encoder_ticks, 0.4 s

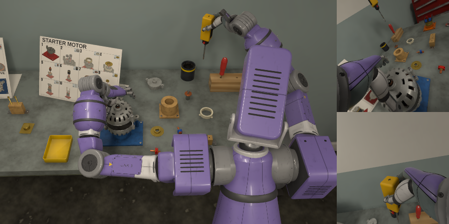R joints 126 9 -52 70 46 -76 84, 690 60 428, 33 63 -71, 93 -34 13, 34, tips 24 28 127, 21 79 127, 3 75 128, -13 71 123. L joints 55 72 3 91 96 -89 -37, 468 437 175, 0 0 -100, -73 68 0, 96, tips 15 35 108, 21 -128 109, 4 -128 110, -13 -129 106. Torso joints 379. Base. Camera -467 290 1151, 68 -4 -73, -4 -100 2
3477,2154,1451,2843,2573,1180,3000,34,24,28,127,21,79,127,3,75,128,-13,71,123,2670,2862,2083,3078,3138,1035,1624,96,15,35,108,21,-128,109,4,-128,110,-13,-129,106,379,0,0,2048

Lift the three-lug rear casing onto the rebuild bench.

3478,2155,1451,2843,2573,1179,2999,20,19,67,111,21,62,124,4,62,124,-12,61,121,2550,2842,2203,3087,3161,1069,1589,96,15,35,108,21,-128,109,4,-129,110,-13,-129,106,379,0,0,2048
